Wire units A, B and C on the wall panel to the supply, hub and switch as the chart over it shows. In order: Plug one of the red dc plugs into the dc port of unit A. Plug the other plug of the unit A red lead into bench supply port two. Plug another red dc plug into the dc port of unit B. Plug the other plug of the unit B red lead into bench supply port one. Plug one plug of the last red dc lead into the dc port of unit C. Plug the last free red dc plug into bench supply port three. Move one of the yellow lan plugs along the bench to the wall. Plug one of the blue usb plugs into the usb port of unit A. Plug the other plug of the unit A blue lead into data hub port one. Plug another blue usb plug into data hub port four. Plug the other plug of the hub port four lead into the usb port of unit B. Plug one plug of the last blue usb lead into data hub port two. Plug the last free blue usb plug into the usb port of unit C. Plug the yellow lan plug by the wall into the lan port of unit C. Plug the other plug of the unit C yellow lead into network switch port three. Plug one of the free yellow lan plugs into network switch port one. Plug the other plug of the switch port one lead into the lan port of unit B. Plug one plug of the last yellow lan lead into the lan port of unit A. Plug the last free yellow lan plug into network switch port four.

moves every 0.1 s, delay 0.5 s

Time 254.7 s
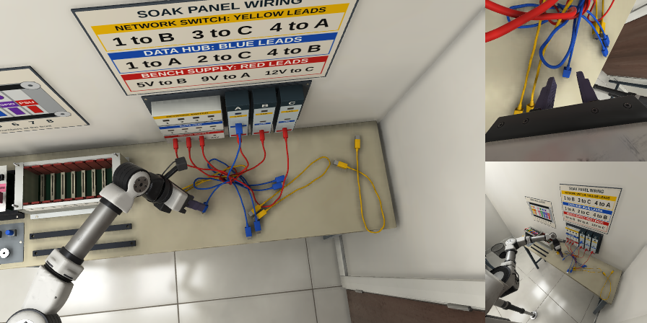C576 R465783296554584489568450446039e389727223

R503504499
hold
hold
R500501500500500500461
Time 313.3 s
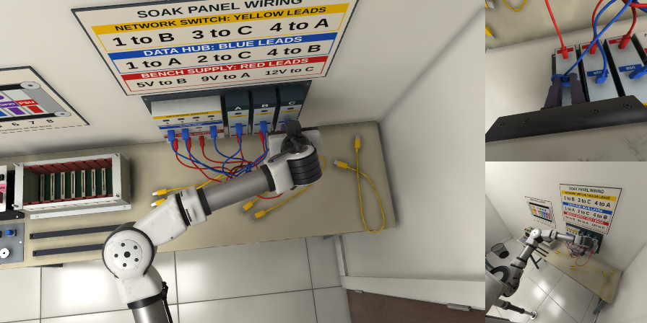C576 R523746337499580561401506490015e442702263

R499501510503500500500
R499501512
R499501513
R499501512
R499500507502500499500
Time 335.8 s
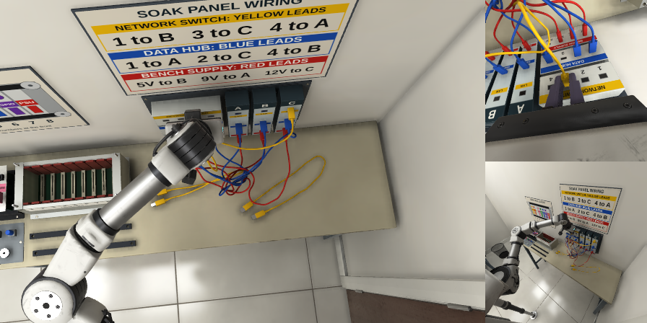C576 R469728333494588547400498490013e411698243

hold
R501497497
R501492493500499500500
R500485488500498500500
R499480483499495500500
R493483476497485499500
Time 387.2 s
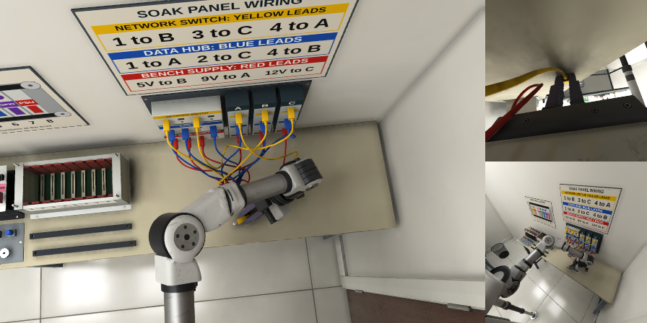C576 R496791287437568463550500414012e462711269

hold
hold
hold
hold
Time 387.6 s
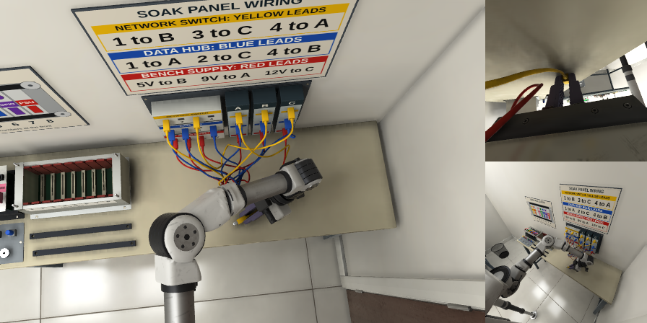C576 R496791287437568463550500414012e462711269

hold
hold
hold
hold
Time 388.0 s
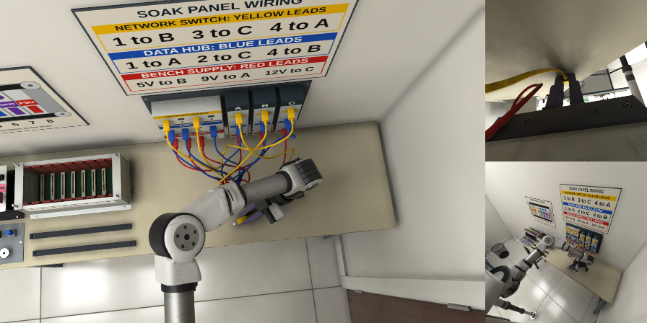C576 R496791287437568463550500414012e462711269

hold
R500496499500500499500
R500490498500502499500
R500480496501505498500
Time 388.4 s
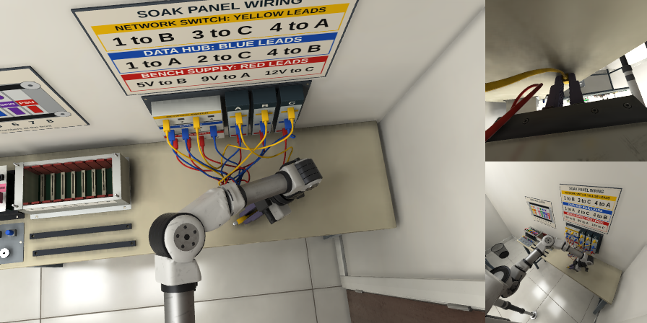C576 R496791287437568463550500414012e462711269

R499472494501510497500
R497464494501517497500
R495460495501525497500
R494458497501532498500
R493457498502536498500
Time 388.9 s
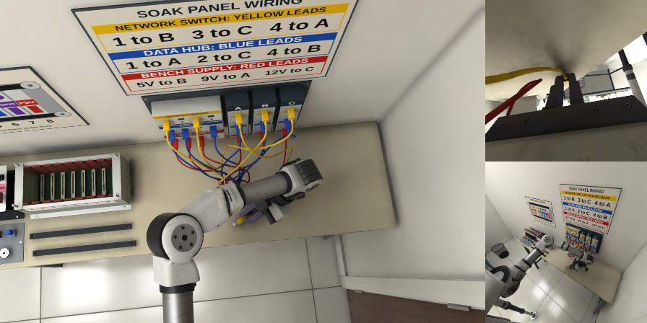C576 R496789287437569465549500413012e461710269

R492458501506537498500e475463476
R492460505510536498500e462480479
R491462509516534497500e451496480
R491464513519532494500e441506478
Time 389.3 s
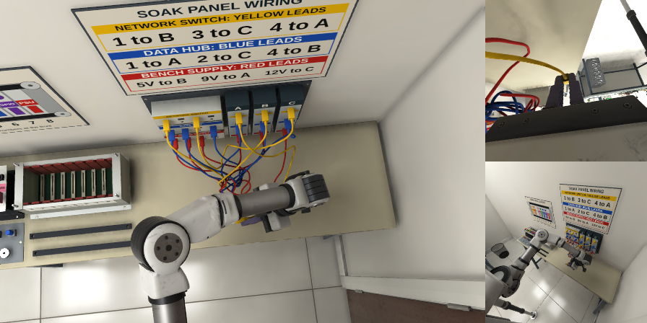C576 R494774284433573485522500402012e456697265

R490464515521531491500e433515473
R490464515520531488500e427521463
R490467516519530485500e421540457
R490468518518528482500e422554449
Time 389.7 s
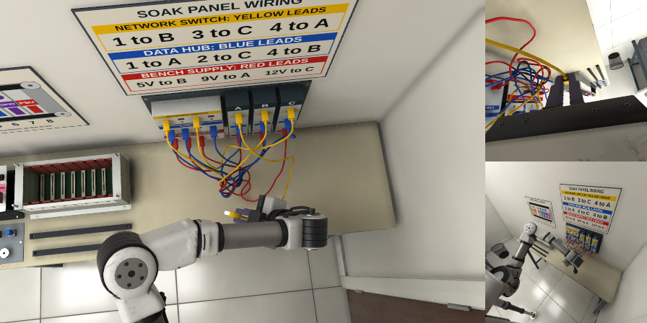C576 R491756285439574528469511405012e445683256

R490472521518525477500e430566443
R490476524517522474500e442576442
R490479526516519470500
R490483529514517467500
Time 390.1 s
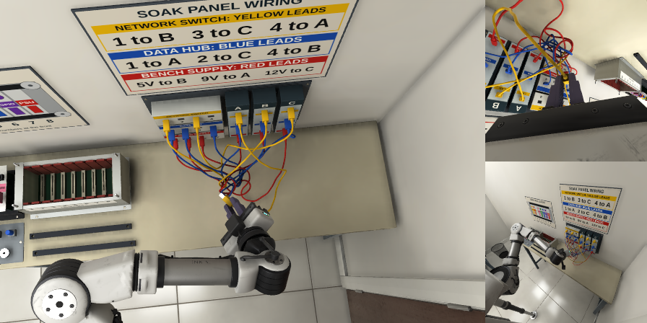C576 R487742291472566570436541435012e418688244

R490486532512515465500
R491490534510514466500
R493496536507510469500
R495502537504507474500
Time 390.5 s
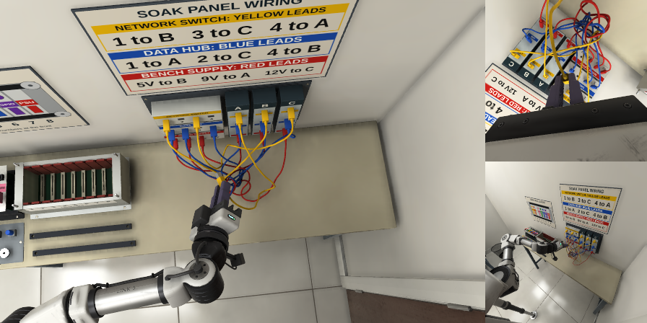C576 R484730299518548586439574472012e390713222

R497506533502504482500
R498508527500502490500
R499506518500500495500
R500504511
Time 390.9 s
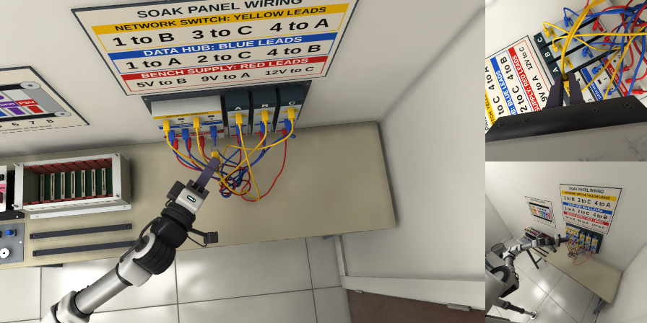C576 R480724312552516584477597495012e385746209

R499502505
R500501502
hold
hold
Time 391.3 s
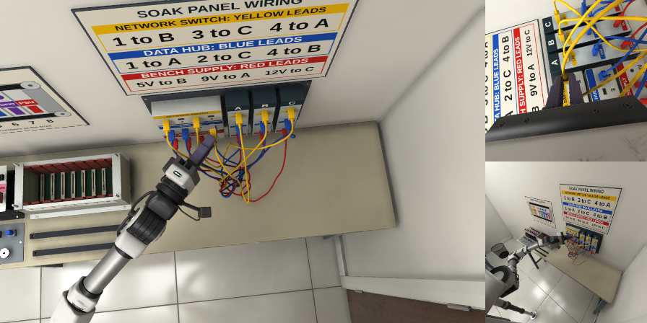C576 R479726325559502581500600498012e390758212

R500500500
hold
hold
R499500501500502500500
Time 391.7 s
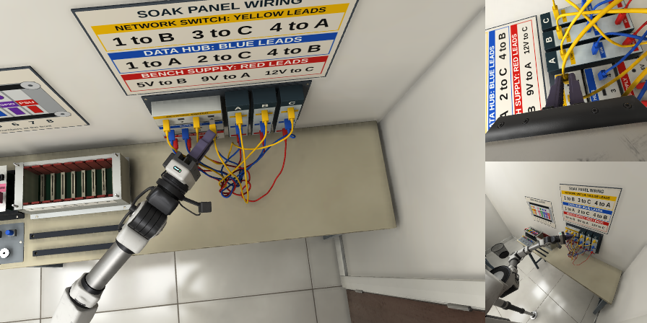C576 R479727327558501581501600498012e391760214

R498501503500503499500
R498501505501503499500
R499500505
R499500506500500500500
R499500508
R499500509
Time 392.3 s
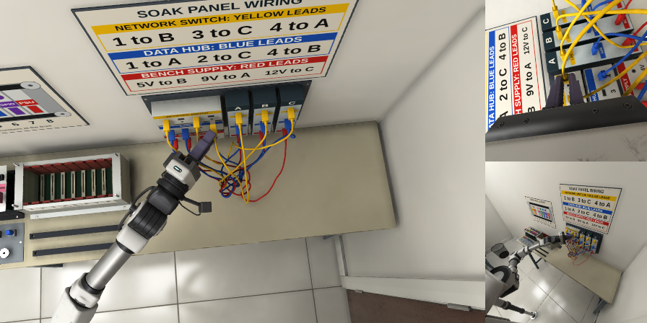C576 R479727327559501581501600498012e391758214

R500500510
R500500511
R500500512500499500500
hold
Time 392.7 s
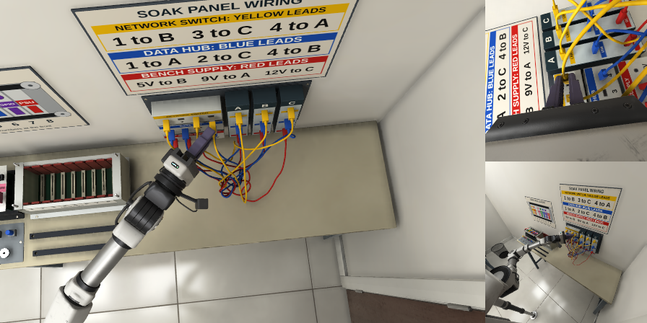C576 R478727329561500579502600499012e390755214

hold
hold
hold
hold
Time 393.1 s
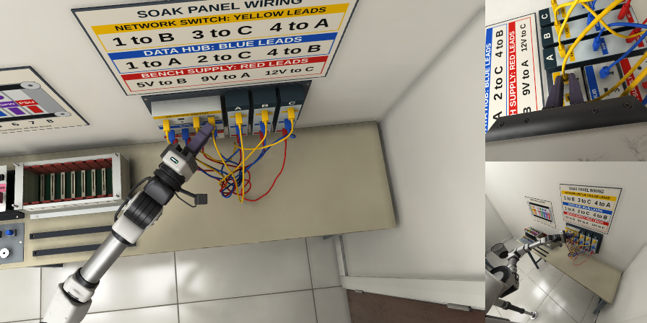C576 R478727332561500579501600498012e390753216

R500501509501499500500
R500501511
hold
hold
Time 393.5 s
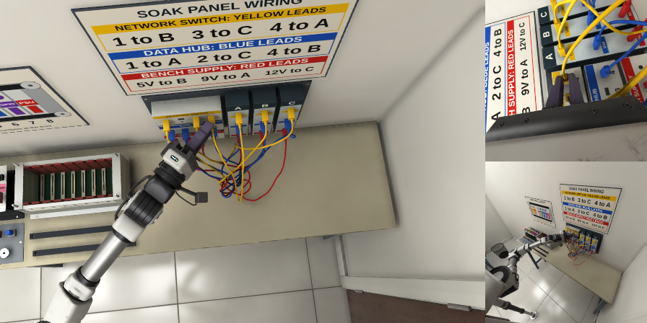C576 R478727332560501580501600498012e390753216

R500500505
R501501501500500499500
R501500499
R501500498500501500500
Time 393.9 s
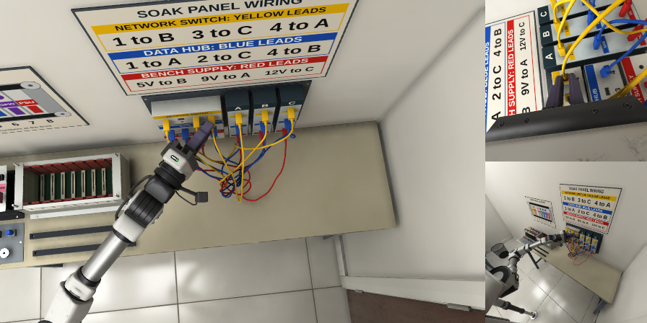C576 R478727333560500580501600499012e390754216

hold
R501500498
hold
hold
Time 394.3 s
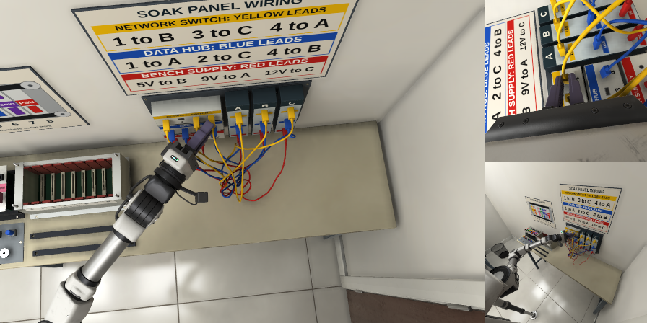C576 R478727333560500580502600499012e390754216

R501500507500499500500
R500500514500498500500
R500501516500498500500
R499501514
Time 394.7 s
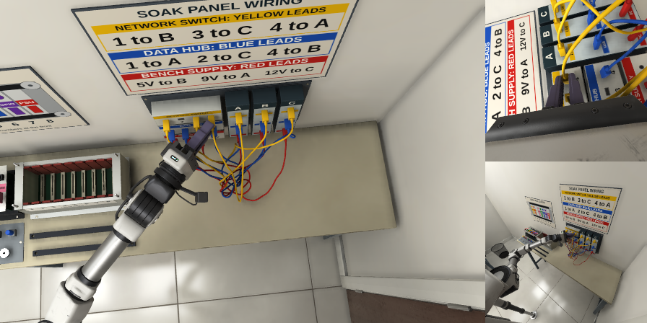C576 R478727333560500580502600499012e390754216

R499501507500499500500
R500500501500501500500e497495498
R501500499e497495498
R501500498e498498498
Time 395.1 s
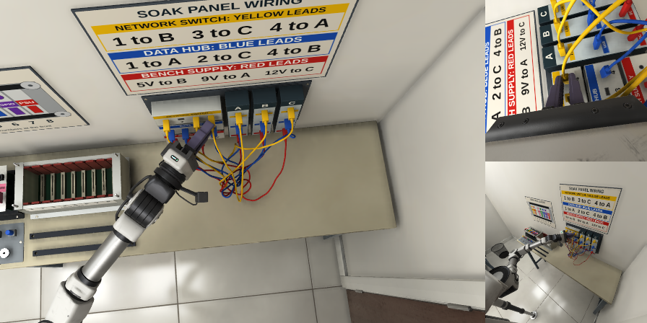C576 R478727333560500580501600499012e391754217

Re499498499
hold
R501500498
hold
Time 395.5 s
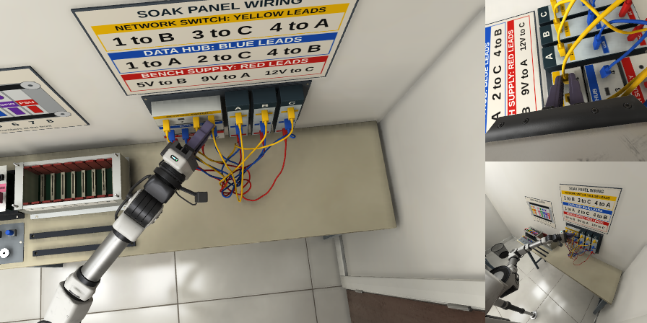C576 R478727333561500579501600499012e390754216

R501500498500501500510
R501500498500501500509
hold
hold
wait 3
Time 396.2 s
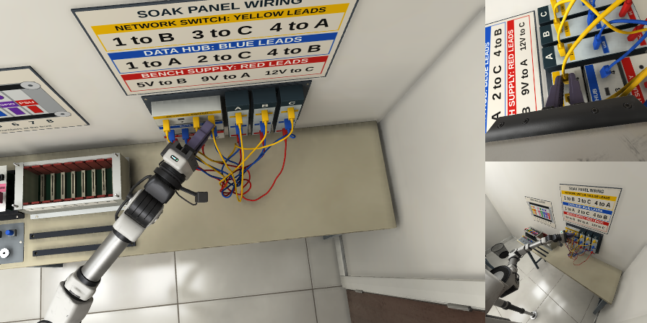C576 R478727333560500580501600499012e390754216

hold
R498500496
R495500491
R492497485
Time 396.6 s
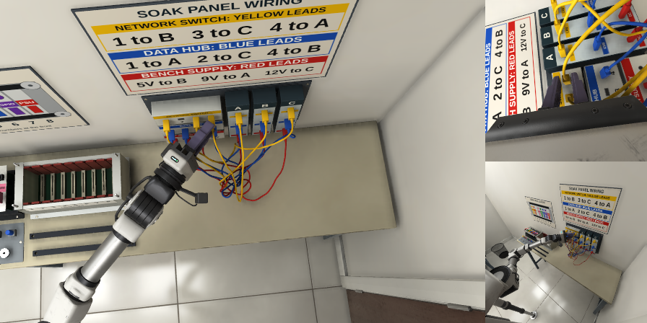C576 R478727332561500579501600499020e390753216

R490493481
R490486482
R492482485500500500540e490480486
R497490487500501501540e492480489
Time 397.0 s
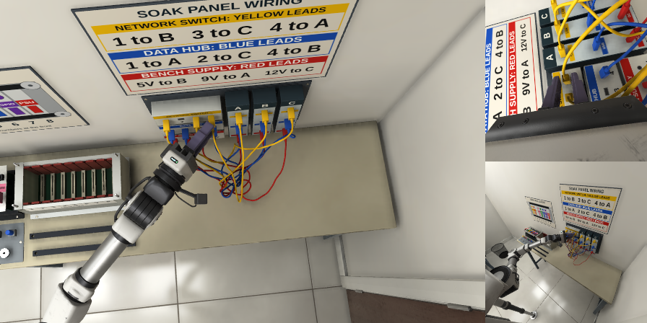C576 R478727331561500579501600499020e390753215

R502502486500503503540e493483488
R505511478499505507540e491473482
R506513468499507510540e487456471
R506507460498508513539e489458468
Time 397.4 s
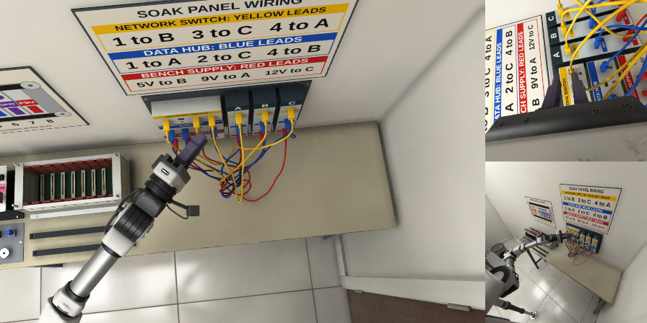C576 R474723324561500579502600499021e386751208

R506499456497509514500e493478470
R507495455496511517500
R507493455495514520500
R506493462494513519500
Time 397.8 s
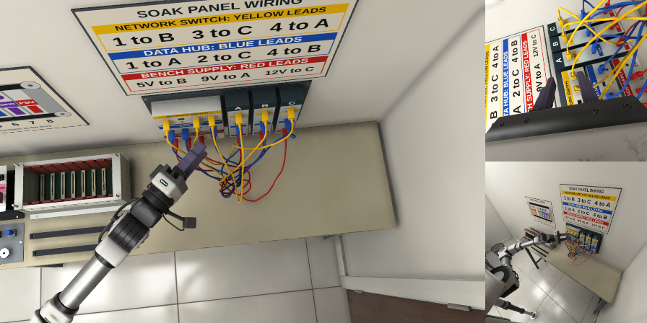C576 R474725316565505576495600498048e382742202

R504495474495511514500
R502497487497507509500
hold
hold
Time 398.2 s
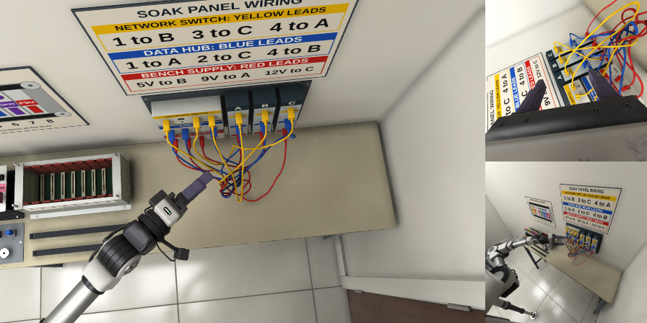C576 R476724298571523567473596496079e379730190

R501500501500499501500
R507502502500498505500
R517505503501496510500
R530511506503492519500e512436522
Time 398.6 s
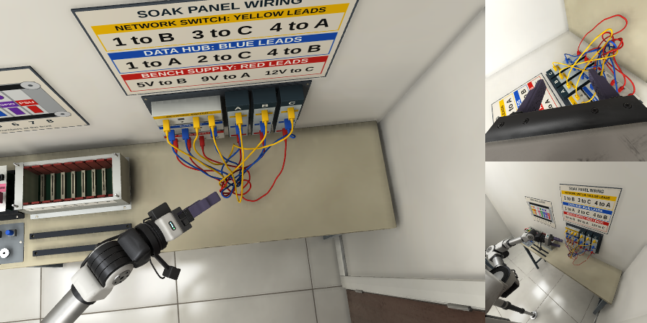C576 R478722289573540555455589496079e379727189

R541515508505490527460e524429544
R548517510507489532460e537436568
R550518513509489532460e553443581
R546521518511490530500e562461586
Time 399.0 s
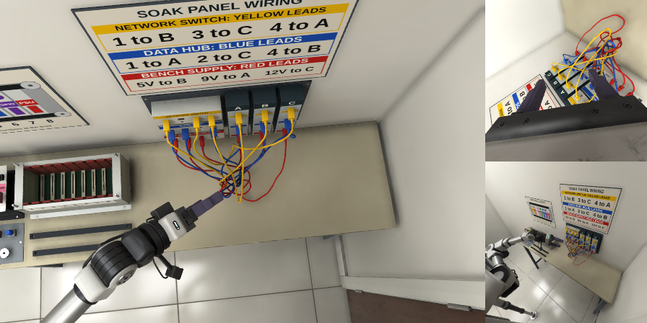C576 R479723289570543557451587495079e379723190

R542525521512492528460e568485586
R538530525512494527465e569512584
R536533527512495527500e571533578
R534535528511496525500e568536563
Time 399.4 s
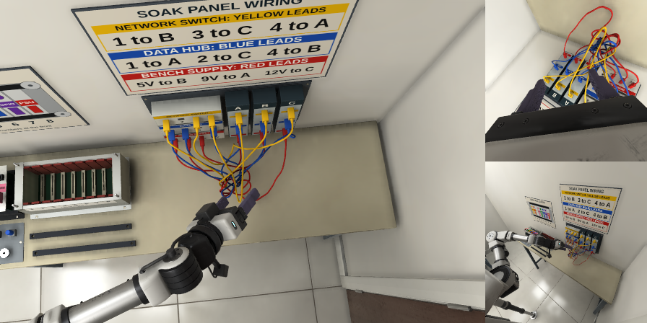C576 R497730292541560568422562492078e388697207

R530534527510497522500e564521543
R520528528508498516500e547511525
R510521528505499511500e528509514
R501517529503500505500
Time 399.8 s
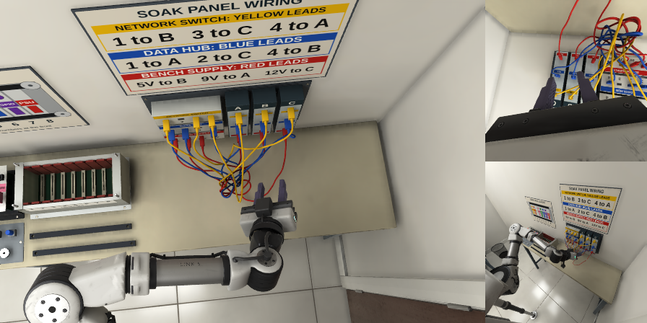C576 R514740302510557582405528492039e415689242

R498514528502500502500
R496512527
R497511525501500500500
R497508520
